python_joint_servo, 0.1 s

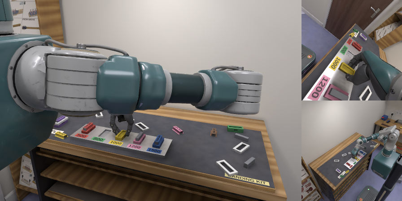R joints 77 54 -94 113 100 -48 -41, 430 -60 44, 2 1 -100, -2 100 1, 22, tips 16 25 125, 24 63 126, 7 63 126, -10 42 58, -21 41 52. Torso joints 710. Base. Camera -244 -396 456, 89 29 -36, 32 -95 1
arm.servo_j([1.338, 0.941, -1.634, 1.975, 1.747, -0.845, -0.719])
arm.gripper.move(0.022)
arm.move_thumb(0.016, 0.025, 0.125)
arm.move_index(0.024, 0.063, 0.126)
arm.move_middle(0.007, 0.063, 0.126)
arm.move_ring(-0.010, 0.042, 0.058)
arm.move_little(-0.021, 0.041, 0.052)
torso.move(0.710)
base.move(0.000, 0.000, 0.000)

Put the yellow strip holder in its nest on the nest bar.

arm.servo_j([1.336, 0.944, -1.634, 1.978, 1.746, -0.843, -0.721])
arm.gripper.move(0.024)
arm.move_thumb(0.016, 0.024, 0.125)
arm.move_index(0.024, 0.064, 0.126)
arm.move_middle(0.007, 0.064, 0.126)
arm.move_ring(-0.010, 0.041, 0.058)
